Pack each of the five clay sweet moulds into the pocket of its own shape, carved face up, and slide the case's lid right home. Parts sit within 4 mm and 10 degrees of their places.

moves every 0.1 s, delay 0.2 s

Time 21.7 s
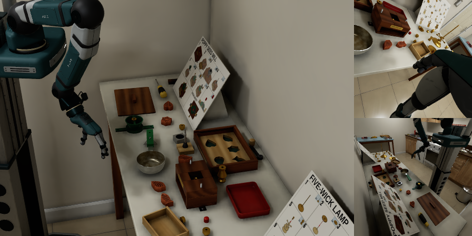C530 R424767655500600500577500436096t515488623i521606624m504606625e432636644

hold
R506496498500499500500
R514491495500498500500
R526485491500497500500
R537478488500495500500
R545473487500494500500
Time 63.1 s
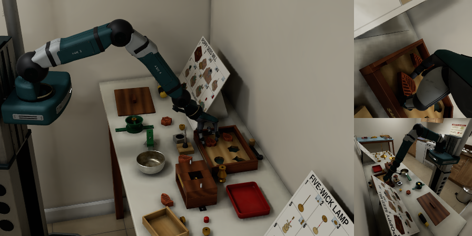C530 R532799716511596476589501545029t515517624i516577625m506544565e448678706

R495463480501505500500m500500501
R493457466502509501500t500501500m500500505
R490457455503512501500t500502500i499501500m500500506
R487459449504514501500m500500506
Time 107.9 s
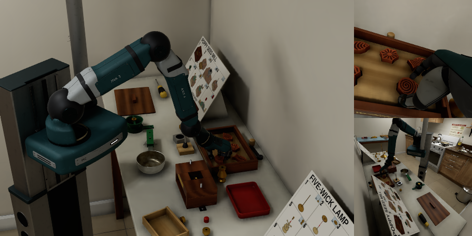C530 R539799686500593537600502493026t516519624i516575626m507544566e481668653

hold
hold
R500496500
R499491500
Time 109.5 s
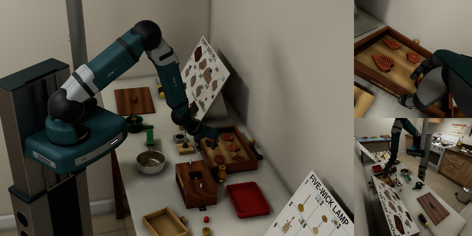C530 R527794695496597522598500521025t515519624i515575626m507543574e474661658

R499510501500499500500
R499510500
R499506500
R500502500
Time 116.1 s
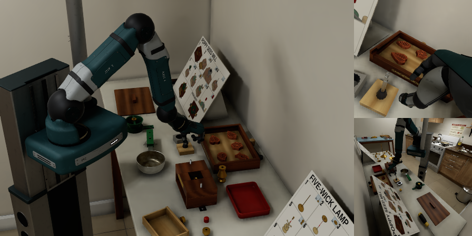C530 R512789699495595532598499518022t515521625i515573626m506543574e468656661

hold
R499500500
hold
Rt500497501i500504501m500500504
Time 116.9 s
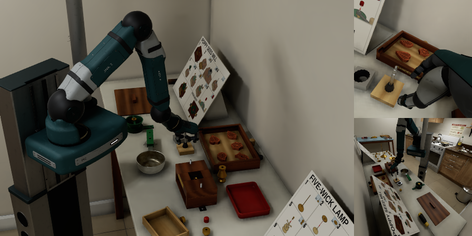C530 R508789699494594533598500518035t515513626i515583627m506543588e467655662

Ri504509498m500536508
Rm500518499
hold
Ri501500500
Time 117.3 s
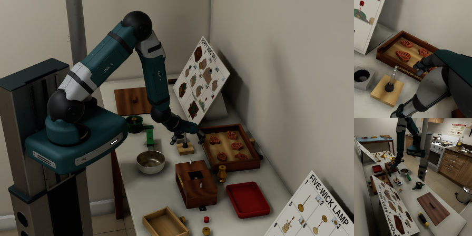C530 R508789699494594533598500518096t515489623i520605624m504599626e467655662

Rm500502500
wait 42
R500501500t500502501i500498501m500498500
R500504503t500516502i500484501m500487500
R500507507500499500500i500485501
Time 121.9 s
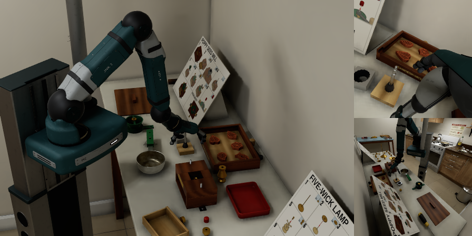C530 R508789699494594533598500518096t515488623i521606624m504607625e467655662

R499509508i500489499m500488500
R499509508500499500500t500502500i500502500m500499500
R499509508500499500500t501509500i500496501m500495500
R499510507500499500500t500502500i500497500m500499500
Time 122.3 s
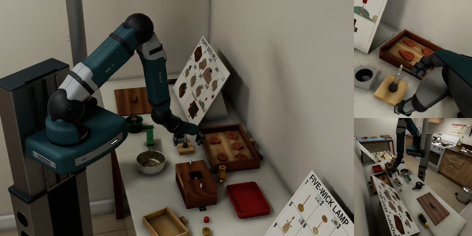C530 R508792702493594533598500519073t515504625i521590625m504593625e468657664

R499511506500499500500t500507500i500492500m500496500
R499511505t500496499i500502499m500499500
R499511504500499499500i500503500
R499511504
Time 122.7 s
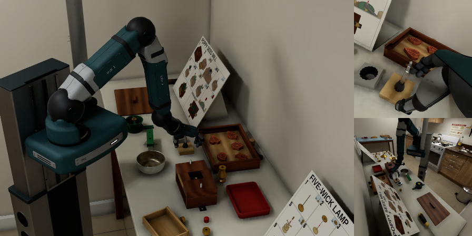C530 R507797705492594533598501521065t515509625i521586626m504590625e469661667

R499512504t500498500
R500511503500500500500
R500506501
R499502500500500500500
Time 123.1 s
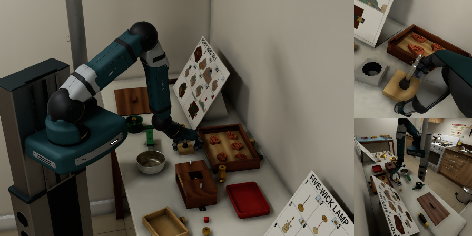C530 R507802707492594534597500522071t515504624i521590626m504590625e471666669

R499500500
hold
Rt500507500i500495500m500494500
Rt500503500i500499500m500499500
Rt500509500i500496500m500497500
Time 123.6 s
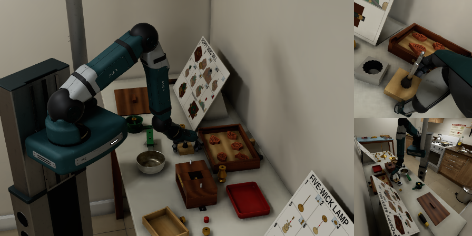C530 R507803707492594534597500522071t515504624i521590626m504590625e471668670

Rt501516499i500491499m500495499
Rt501521498i499487499m500492499
Ri499489499
Rt501519497i500486499m500491499
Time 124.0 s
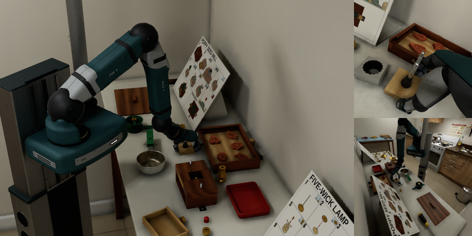C530 R507803707492594534597500522058t515513624i521585625m504586625e471668670

hold
R500499500t501519497i500486499
R500495500
R500491500
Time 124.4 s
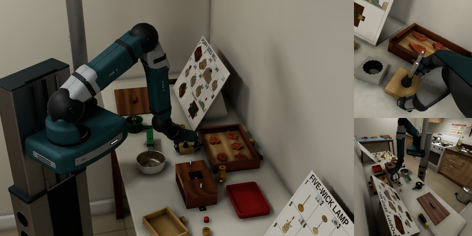C530 R507803707492594534597500522055t515514624i521583625m504584625e471668670

R500486499
R500482499
R500482500
R499484500
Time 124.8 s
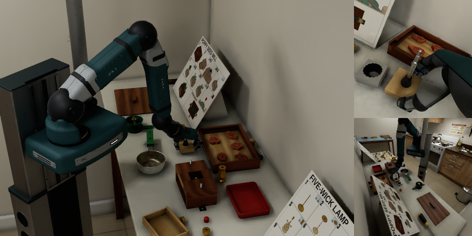C530 R507799707492594534597500522055t515513624i521583625m504583625e470665669

R499490500
hold
hold
Rt501518497i499488499
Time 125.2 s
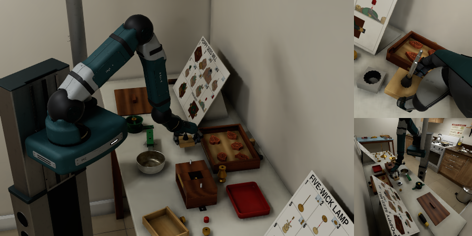C530 R507793707492594534597500522055t515513624i521583625m504583625e467659667

R500500502
R497500510500498500500
R494499520500496500500
R490499530500493500500
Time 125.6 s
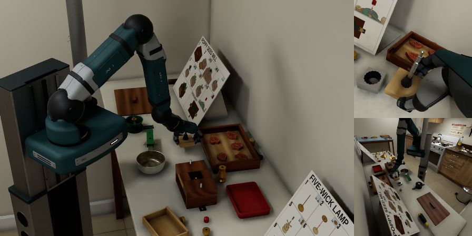C530 R507793707492594534597500522055t515513624i521583625m504583625e467659667

R487500538500492500500
R486499542500491500500
R485499544500491500500
R485499545501492500500
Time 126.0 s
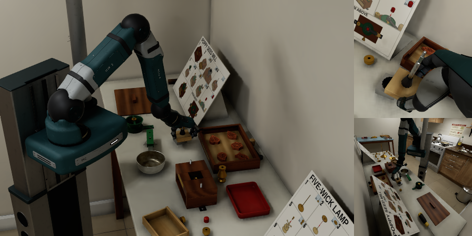C530 R503793719489594533595500531055t515513624i521583625m504583625e464660672

R485499545501492500500i500488499m500493499
R485499545501492500500
R485499544500492500500t500518497
R486499540500493500500
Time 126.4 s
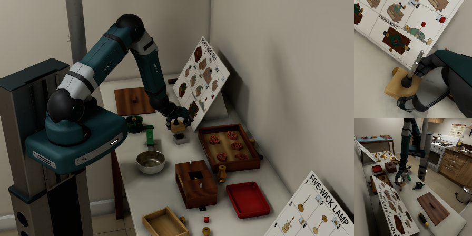C530 R497793738485594531590500543055t515513624i521583625m504583625e458663680

R488499534501495500500
R491499525501496500500
R493501518
R495502513501498500500
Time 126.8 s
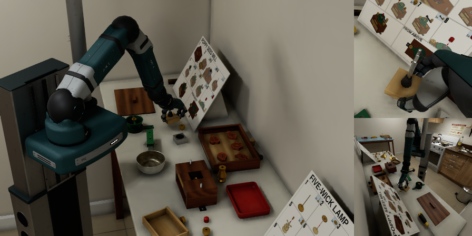C530 R492793755482594529586500552055t515513624i521583625m504583625e454668686

R496503509
R497505506500499500500
R498506505500499500500
R499507504
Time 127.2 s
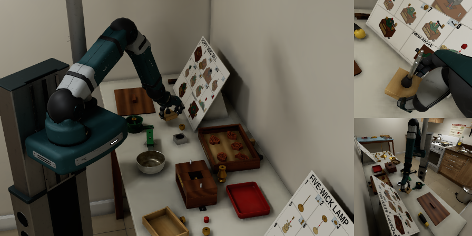C530 R489794761481594529584500554055t515513624i521583625m504583625e452670689

R499509502
R499511500
R500511500
R500510500
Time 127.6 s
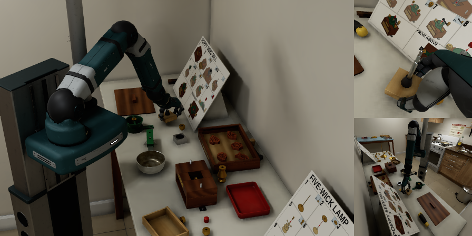C530 R489798763481594529583500555055t515513624i521583625m504583625e453674690

R500508500
R500504500
hold
hold
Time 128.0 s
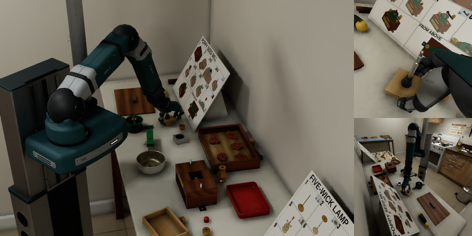C530 R489802763481594529583500555055t515513624i521583625m504583625e453677692

R500500499t501513499i500492500m500495500
Rt500504500i500497500m500498500
Rt500499500i500501500m500501500
Rt500497500i500503500m500503500
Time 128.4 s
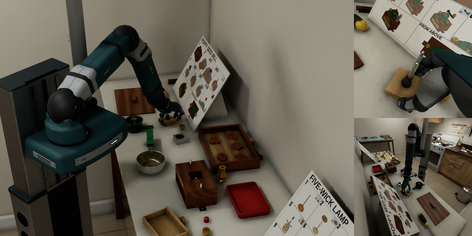C530 R489803763481594529583500555055t515513624i521583625m504583625e453678692

Rt500495500i500505500m500505500
Rt500490500i500508500m500508500
Rt500492500i500505500m500504500
Rt500496500
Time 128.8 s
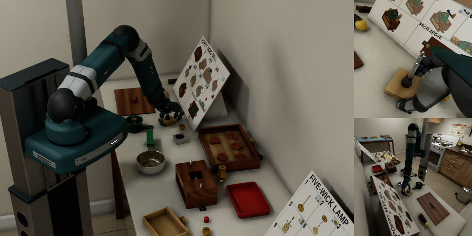C530 R489803763481594529583500555062t515510624i521586626m504587625e453678692

R500498500
R500490499
R501480497
R504468493500501500500
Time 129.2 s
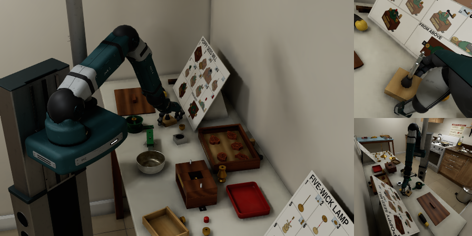C530 R489802763481594529583500555074t514503624i521591626m504591625e453678692

R507460489500502500500
R508456487500502500500
R507458488500502500500
R506467491499502500500
